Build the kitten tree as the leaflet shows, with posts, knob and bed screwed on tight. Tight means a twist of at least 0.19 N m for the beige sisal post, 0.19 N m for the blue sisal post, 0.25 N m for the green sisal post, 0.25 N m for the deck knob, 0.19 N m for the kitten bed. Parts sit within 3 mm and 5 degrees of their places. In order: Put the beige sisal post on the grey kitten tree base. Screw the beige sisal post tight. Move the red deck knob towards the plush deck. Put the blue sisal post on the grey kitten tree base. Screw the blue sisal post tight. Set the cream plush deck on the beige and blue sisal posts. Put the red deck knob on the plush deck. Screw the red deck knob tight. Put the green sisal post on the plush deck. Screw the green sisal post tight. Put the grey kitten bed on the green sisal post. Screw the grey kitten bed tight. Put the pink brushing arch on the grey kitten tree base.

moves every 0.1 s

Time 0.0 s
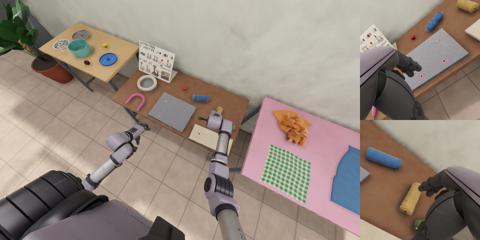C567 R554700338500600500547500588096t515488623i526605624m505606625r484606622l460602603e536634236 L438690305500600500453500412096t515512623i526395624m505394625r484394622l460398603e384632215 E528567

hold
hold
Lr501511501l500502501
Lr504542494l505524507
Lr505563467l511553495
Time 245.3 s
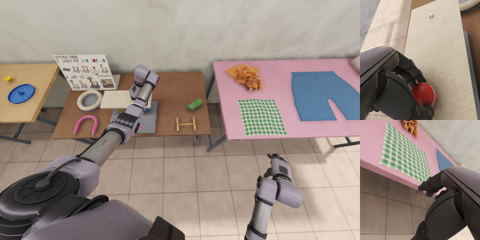C567 R621677259524597505543485589096t515488623i526605624m505606625r484606622l460602603e558647167 L427679376513598514588482545035t515478624i523428626m505428626r489460564l473463558e439625299 E528567

L500500501500540500500t501480494i499513497m500511496r500500497
L500499501501546500500t501480495r500500497l500500498
L500499501501550500500r500500497l500500498
L500499501500552500500r500500497l500500498
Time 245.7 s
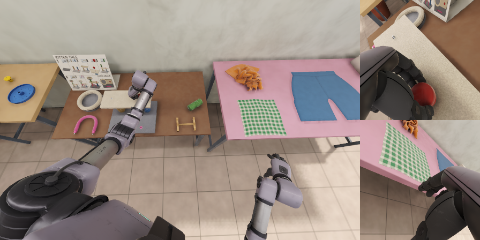C567 R621677259524597505543485589096t515488623i526605624m505606625r484606622l460602603e558647167 L427679376518598504597483482034t515477624i523428625m505428625r489460561l473463555e431634288 E528567

L501499502500552500500
L501499501500553499500m500511497r500499497l500499498
L501499501500551499500
L501499501500552499500
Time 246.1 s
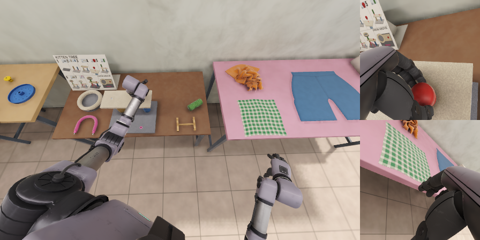C567 R621677259524597505543485589096t515488623i526605624m505606625r484606622l460602603e558647167 L427679376515598489557482420034t515477624i523428625m505428626r488459557l473462553e417637281 E528567

L501499500500552499500r500499499l500499498
L501499500500552499500
L501499500500551499500
L501499500500552499500t502481495r500499499l500499499
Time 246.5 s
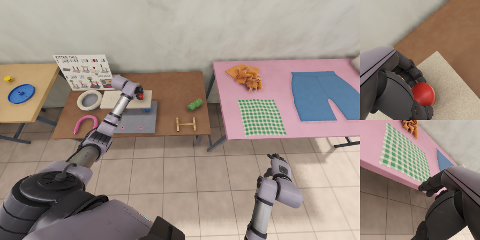C567 R621677259524597505543485589096t515488623i526605624m505606625r484606622l460602603e558647167 L427679376503598481485482403034t515477624i523428625m505428626r488458556l472461551e405633281 E528567

L501499500500553499500
L501499500499553499500
L500499500499551499500
L500499499499552499500
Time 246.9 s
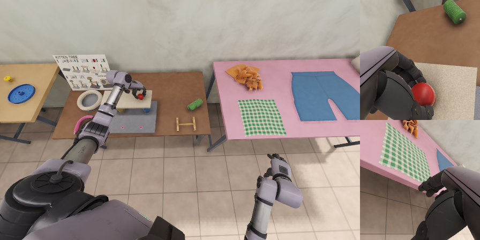C567 R621677259524597505543485589096t515488623i526605624m505606625r484606622l460602603e558647167 L427679376491598483427482434034t515477624i523428625m505428626r488457555l472460550e406626291 E528567

L500499499500551499500
L500499499500544500500
L500498499500533500500
L500498500499519500500
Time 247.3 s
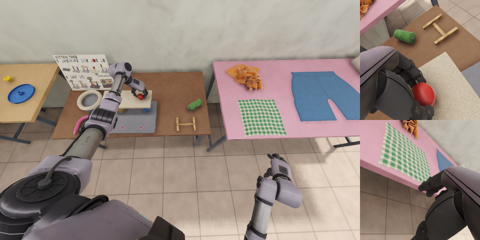C567 R621677259525597505543485589096t515488623i526605624m505606625r484606622l460602603e558647167 L427679376483598494402483500034t515477624i523428625m505428626r488457555l472460550e417617303 E528567

hold
hold
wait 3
L499498501
hold
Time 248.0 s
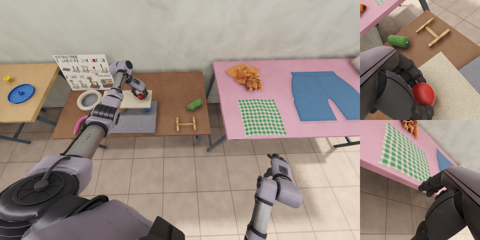C567 R621677259524597505543485589096t515488623i526605624m505606625r484606622l460602603e558647167 L427679376482598494402483506034t515477624i523428625m505428626r488457555l472460550e419615305 E528567

hold
Lt500490498i500506499m500505498
L499498501500499500500t500501500i500501500m500501500
L499498501500498500500i500499500m500499500
L499498501500496500500
L499499501500491500500t500501500i500499500
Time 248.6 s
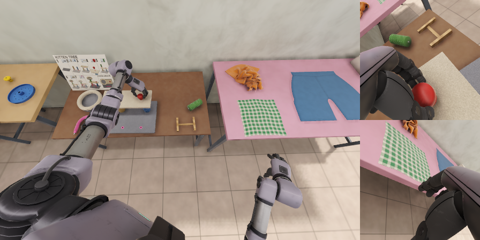C567 R621677259524597505543485589096t515488623i526605624m505606625r484606622l460602603e558647167 L427679376482598493402483502038t515479624i523426626m505426626r488457555l472460550e419615305 E528567

L499500500500485500500m500500499
L499500500500473500500t500505500i500496500m500495500r500500501
L499501501500461501500t500506500i501494499m500493499r500502505l500501504
L499501500500453500500m500495499r500502507
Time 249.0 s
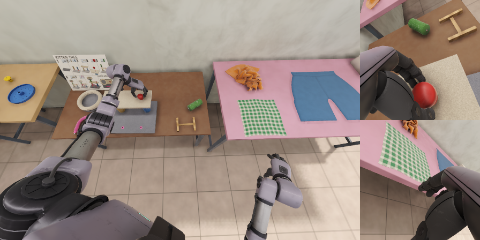C567 R621677259524597505543485589096t515488623i526605624m505606625r484606622l460602603e558647167 L427678376485598487408481466046t515483624i523422626m505422626r488458557l472460551e411622297 E528567

L500501500501448500500i500499500m500499500r500502506l500501504
L500501500501447500500r500501505l500501505
L500501500501448499500r500500504
L500500500501447499500i500501500m500501500l500501503
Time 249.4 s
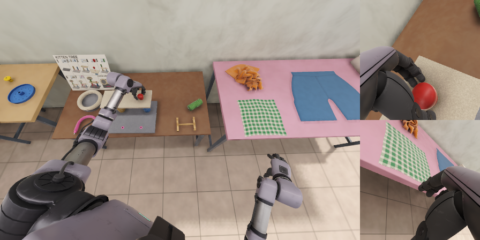C567 R621677259524597505543485589096t515488623i526605624m505606625r484606622l460602603e558647167 L427678376499598480459482411050t515485624i523421625m505420626r489460565l473462558e403630284 E528567

L500500500500448500500
L499501500500448501500l500500501
L499501500500447501500
L500501499500448501500
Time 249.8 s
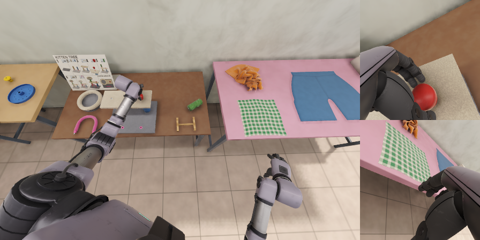C567 R621677259524597505543485589096t515488623i526605624m505606625r484606622l460602603e558647167 L427678376513598485533482407049t515485624i523421625m505421626r489460566l473462559e411636280 E528567

L500501499500447501500
L500500499500446501500
L500500499499447501500
L500501499499447501500
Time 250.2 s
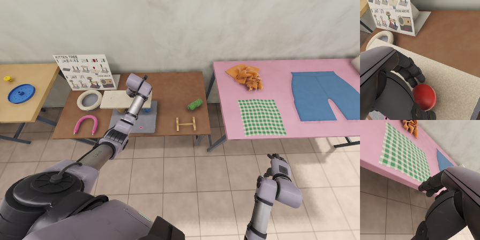C567 R621677259524597505543485589096t515488623i526605624m505606625r484606622l460602603e558647167 L427678376520598499589482458049t515485624i523421625m505421626r489460566l473462559e426636285 E528567

L501501499499447501500
L501500498499448501500
L501499498499449501500
L502499499499456500500
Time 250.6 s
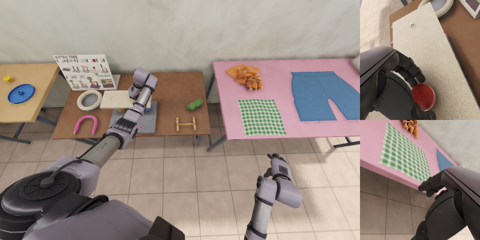C567 R621677259524597505543485589096t515488623i526605624m505606625r484606622l460602603e558647167 L427679376515598513593482533049t515485624i523421625m505421626r489460566l473462559e437627296 E528567

L502500499499467500500
L501500498499481500500
L500500499
hold
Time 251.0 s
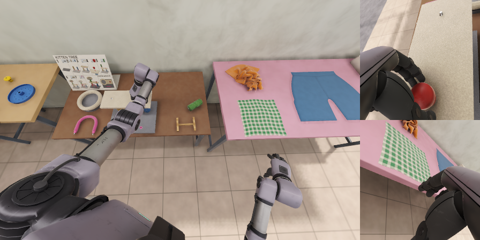C567 R621677259524597505543485589096t515488623i526605624m505606625r484606622l460602603e558647167 L427679376510598516578482560049t515485624i523421625m505421626r489460566l473462559e440621302 E528567

hold
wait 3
L501501500
hold
hold
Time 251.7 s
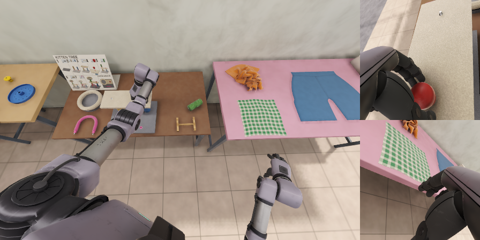C567 R621677259524597505543485589096t515488623i526605624m505606625r484606622l460602603e558647167 L427679376510598516579482559049t515485624i523421625m505421626r489460566l473462559e441621302 E528567

hold
Lt500497500i500504500m500504500
Lt500495500i500505500m500505500
L500500500500501500500i500505500m500505500
Lt500496500i500505500m500501500
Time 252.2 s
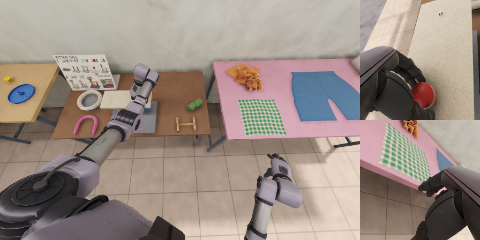C567 R621677259524597505543485589096t515488623i526605624m505606625r484606622l460602603e558647167 L427679376510598516579482559041t515481624i523425625m505425626r489460566l473462559e441621302 E528567

L500500500500501500500t500496500i500500499
L500500500500501500500t500496500i500499500
L500500500500503500500t500496500
L500500500500505500500t500496500
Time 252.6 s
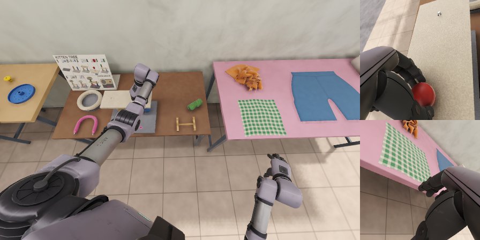C567 R621677259524597505543485589096t515488623i526605624m505606625r484606622l460602603e558647167 L427679376511598516580482557038t515478624i523424625m505424626r489460566l473462559e440622302 E528567

L500500500500510500500t500494499i500503500m500505499
L500500500500517500500t501487497i499507499m500508498r500500497l500500497
L500501500500529500500t501481495i499510498m500512497
L499501501500540500500r500500497
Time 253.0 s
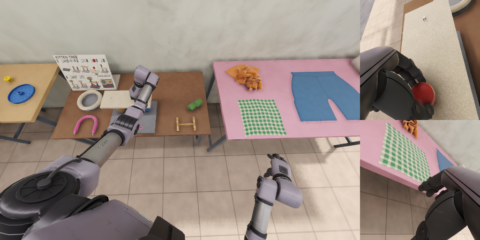C567 R621677259524597505543485589096t515488623i526605624m505606625r484606622l460602603e558647167 L427679376514598512592482534035t516476624i523426625m505426626r489460564l473462557e438627297 E528567

L499500501500548500500t500481495i499511498m500512497r500500497l500500498
L500500501500551500500i499510498l500500498
L500500501500551500500r500500497l500500498
L500500501501552499500r500499497l500499498
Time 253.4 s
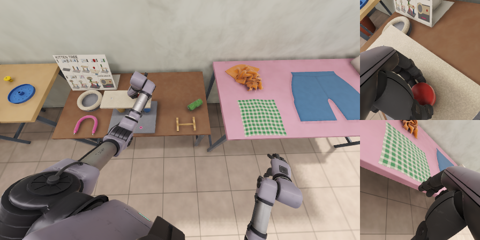C567 R621677259524597505543485589096t515488623i526605624m505606625r484606622l460602603e558647167 L427679376518598499591483463034t515476624i523427625m505426626r489460560l473462555e428636286 E528567

L500500501501551499500
L500500501500551499500r500499497l500499498
L500500501500551499500
L500500501500551499500
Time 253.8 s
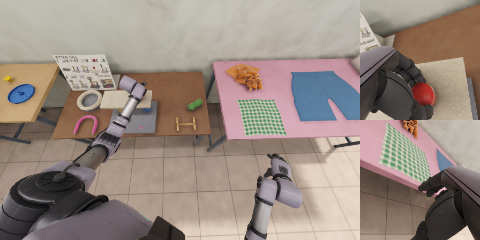C567 R621677259524597505543485589096t515488623i526605624m505606625r484606622l460602603e558647167 L427679376513598486539482410034t515476624i523427625m505426626r488458557l473461552e413637280 E528567

L500500501500551499500t502480494r500499499l500499499
L501500501500552499500
L501500501500552499500
L501500500500552499500
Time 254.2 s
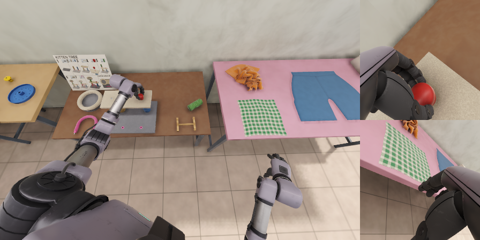C567 R621677259524597505543485589096t515488623i526605624m505606625r484606622l460602603e558647167 L427679376499598481466482408034t516476624i523427625m505427626r488457556l472460551e404631283 E528567

L500499500500552499500
L500499500499552499500
L500499500499552499500
L501499500499550499500
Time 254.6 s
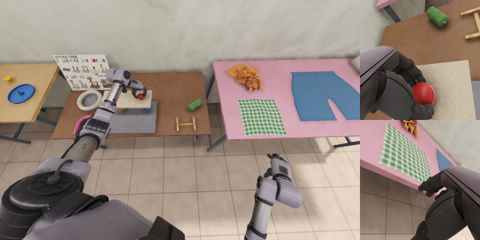C567 R621677259524597505543485589096t515488623i526605624m505606625r484606622l460602603e558647167 L427679376486598486411482457034t516476624i523427625m505427626r488457556l472460551e408624294 E528567

L501499500499544499500
L501499500499533500500t499480495l500500499
L501499500499519500500
hold
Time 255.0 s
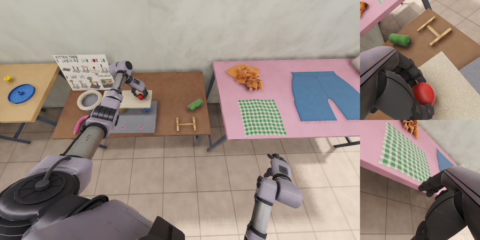C567 R621677259524597505543485589096t515488623i526605624m505606625r484606622l460602603e558647167 L427679376482598494402482505034t516476624i523427625m505427626r488457556l472460551e419615305 E528567

hold
hold
L501499501500499500500t500490498i500504500m500506499
L501499501500498500500t501500500i500500501m500501500
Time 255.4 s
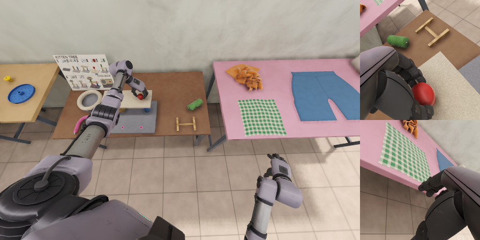C567 R621677259524597505543485589096t515488623i526605624m505606625r484606622l460602603e558647167 L427679376482598494402482506035t515477624i523427625m505427626r488457556l472460551e419615305 E528567

L500499501500497500500t500501500i500499500m500499500
L500500501500496500500
L500500500500491500500i500499500m500499500
L500500500499484500500t500501500i500499500m500499500
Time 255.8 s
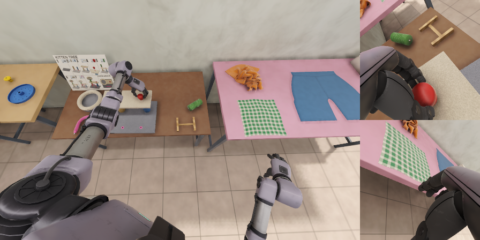C567 R621677259524597505543485589096t515488623i526605624m505606625r484606622l460602603e558647167 L427679376482598493402482499039t516479625i523425625m505425626r488457556l472460551e417617303 E528567

L500500500499472500500t500505500i500495500m500495500r500500501
L500500501500461500500t500508500i501495500r500502505l500501504
L499501500501453500500r500501505l500501505
L499501500501449500500t499503500i500499500r500501505l500501505
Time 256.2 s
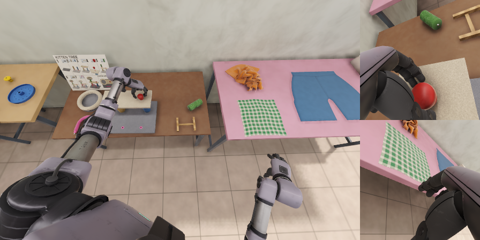C567 R621677259524597505543485589096t515488623i526605624m505606625r484606622l460602603e558647167 L427679376487598485416481449050t516485625i523420626m505421626r488459560l473461554e408624293 E528567

L500500500500447499500i500501500m500500499r500501505l500501504
L500500500500448499500t500499500r500501505l500501504
L499500500501447500500
L499501500501447500500
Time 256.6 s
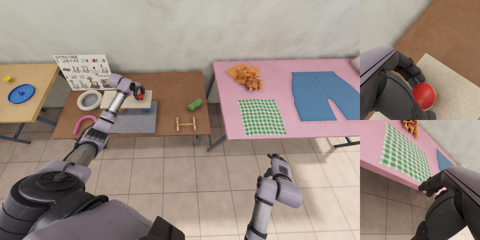C567 R621677259524597505543485589096t515488623i526605624m505606625r484606622l460602603e558647167 L427679376502598481476482405050t515486625i523421626m505421625r489460565l473462559e404632282 E528567

L499501500500447500500
L499501500500448501500
L500500500500447501500
L500500499500447501500
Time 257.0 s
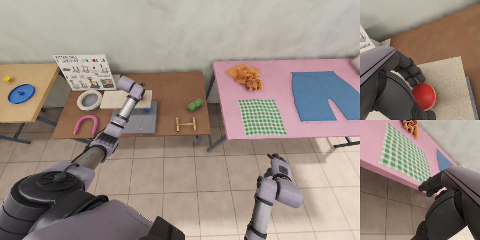C567 R621677259524597505543485589096t515488623i526605624m505606625r484606622l460602603e558647167 L427679376516598488550482415050t515485625i523421626m505421625r489460566l473462559e415637280 E528567

L500500499500447501500
L500501499499447501500
L500501499499448501500
L501500499499448501500
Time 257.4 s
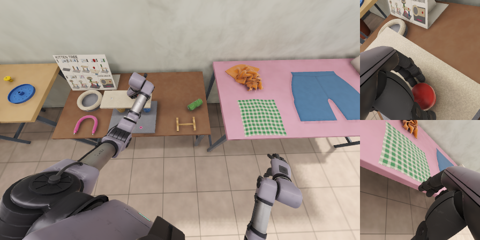C567 R621677259525597505543485589096t515488623i526605624m505606625r484606622l460602603e558647167 L427679376520598503595482476050t515485625i523421626m505421625r489460566l473462559e429635287 E528567

L501500499499447501500
L501499499499448501500
L501499498499456500500
L501499498499466500500
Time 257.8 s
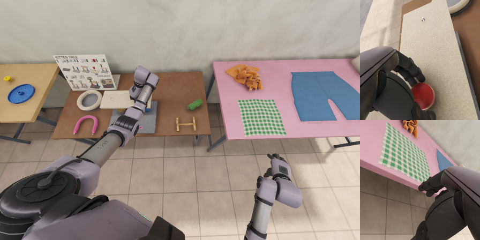C567 R621677259524597505543485589096t515488623i526605624m505606625r484606622l460602603e558647167 L427679376513598515587482545050t515485625i523421626m505421625r489460566l473462559e439625299 E528567

L500500499499481500500
L501500500499494500500
hold
hold
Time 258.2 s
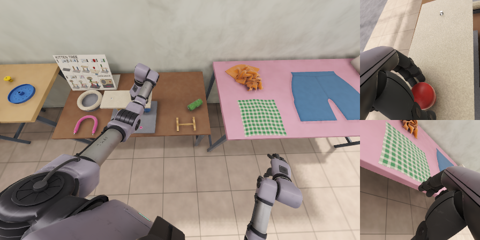C567 R621677259524597505543485589096t515488623i526605624m505606625r484606622l460602603e558647167 L427679376510598516578482560050t515485625i523421626m505421625r489460566l473462559e441621302 E528567

Lt500498500i500502500m500501500
L500500500500501500500t500495500i500505500m500505500
Li499505500
L500500500500501500500t500495500i499506500m500505500
L500500500500501500500t500496500i500501500m500505500
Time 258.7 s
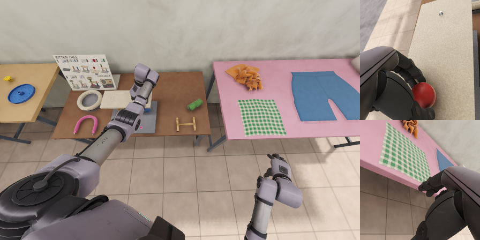C567 R621677259524597505543485589096t515488623i526605624m505606625r484606622l460602603e558647167 L427679376510598516579482559040t515480625i523426626m505425625r489460566l473462559e441621302 E528567

L500500500500502500500t500496500m500499500
L500500501500503500500t500496500m500499500
L500500501500505500500t500496499i500505499m500503499
L500500500500510500500t500490497i499509498m500509498r500500498l500500498
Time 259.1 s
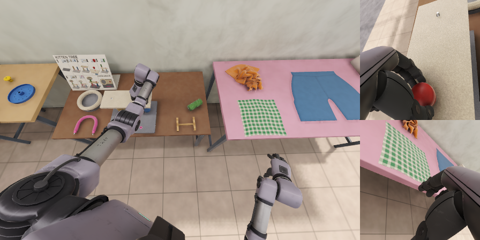C567 R621677259524597505543485589096t515488623i526605624m505606625r484606622l460602603e558647167 L427679376511598515582483555037t515477625i523425626m505425625r489460566l473462559e440622301 E528567

L500500500500518500500t501488497i499510498m500510498r500500497
L500500501500529500500m500508498r500500497l500500497
L500500501500539500500t501487497r500500497
L500500501500547499500t500486497r500500497l500500498
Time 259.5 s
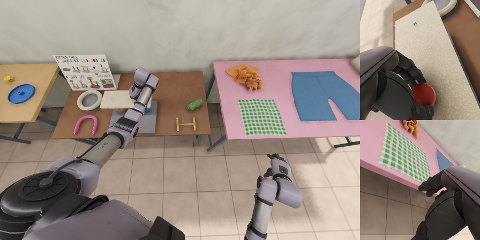C567 R621677259524597505543485589096t515488623i526605624m505606625r484606622l460602603e558647167 L427679376516598510597483519035t516477624i523427625m505427625r489460562l473462556e436629294 E528567

L500500501500551499500t500487497r500500497l500500498
L501500501501552500500t500486497r500499497l500500498
L501500501501551500500t501484496i499509498m500508497r500499497l500499498
L501500501500552499500t501482496i499510498m500510497l500499498
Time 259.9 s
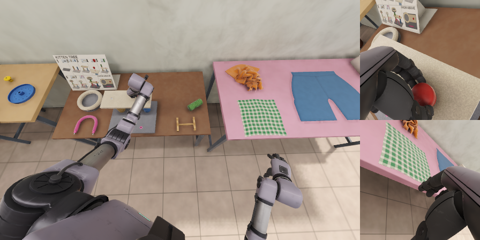C567 R621677259524597505543485589096t515488623i526605624m505606625r484606622l460602603e558647167 L427679376518598496583483447035t515477624i523427625m505427625r488459558l473462554e425637284 E528567

L501500501500552499500t501482495i499511498r500499498l500499498
L501499501500552499500l500499498
L501499501500553499500r500499499
L501500500500553499500
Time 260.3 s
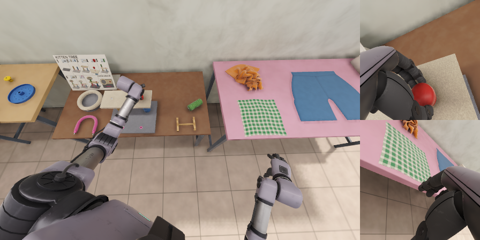C567 R621677259524597505543485589096t515488623i526605624m505606625r484606622l460602603e558647167 L427679376510598484522482404034t515477624i523427625m505427625r488458556l472460551e410636280 E528567

L501499500499552499500
L501499500499552499500
L501500500499551499500
L500499500499551499500
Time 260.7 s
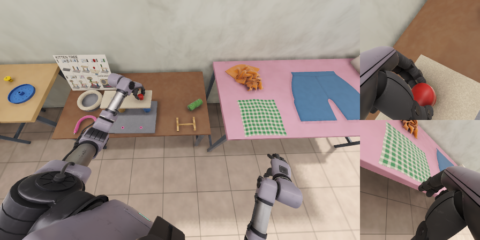C567 R621677259524597505543485589096t515488623i526605624m505606625r484606622l460602603e558647167 L427679376496598481449482416035t515477624i523428625m505427625r488457556l472460551e404629285 E528567

L500499500499552499500
L500499500499551499500
L500499500500551500500
L500499499500543500500
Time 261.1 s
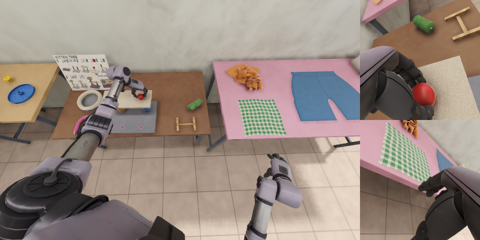C567 R621677259524597505543485589096t515488623i526605624m505606625r484606622l460602603e558647167 L427679376485598489405483475034t516477624i523428625m505428625r488457556l472460551e412621298 E528567

L500499499499533500500
L500499500499519500500
L500499500499506501500
hold
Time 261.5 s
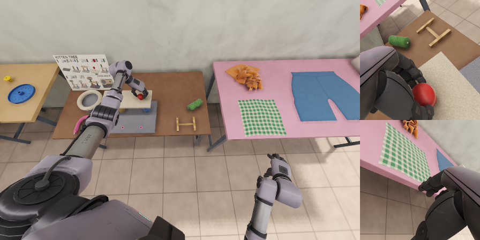C567 R621677259524597505543485589096t515488623i526605624m505606625r484606622l460602603e558647167 L427679376483598495402483506034t516477624i523428625m505428625r488457556l472460551e419615305 E528567

Lt500484497i499508499m500508498l500499500
Lt500487497i500507499m500506498
hold
Lt500493499i500504499m500503499
Lt501500500i500501500m500501500l500501500
L500499501500499500500t500501500i500499500m500499500
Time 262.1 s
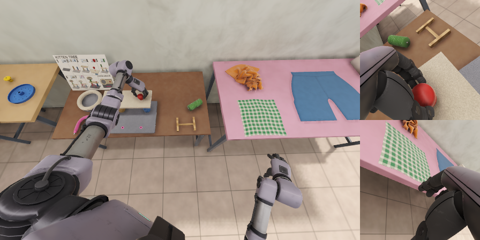C567 R621677259524597505543485589096t515488623i526605624m505606625r484606622l460602603e558647167 L427679376482598494402483505037t516479624i523427626m505427625r488457556l472460551e419615305 E528567

L500499501500497500500
L499500500500493500500t500500499i500499500m500499500
L499500500500489500500t500501500i500499500m500499500
L499500500500479500500t500505500i500495500m500495500
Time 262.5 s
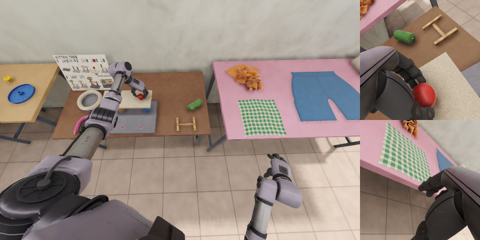C567 R621677259524597505543485589096t515488623i526605624m505606625r484606622l460602603e558647167 L427679376483598492402483492040t516480624i523425626m505425625r488457556l472460551e417617303 E528567

L499500501500466500500t500506500i501494500m500494500r500502505l500501504
L499501500500457500500i500496500m500497500r500503506l501502505
L499501500500450500500i500499500r500502506l500502505
L500501500500448500500r500500505l500501504
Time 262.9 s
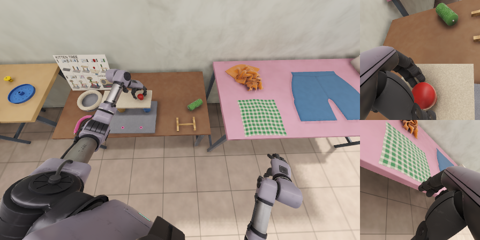C567 R621677259524597505543485589096t515488623i526605624m505606625r484606622l460602603e558647167 L427679376491598482428481433050t516485624i523421626m505421625r489460563l473463557e406625291 E528567

L500501500501448500500t499500500l500500503
L500500500501448500500
L499500500501448500500r500500501l500500501
L499501500501448500500
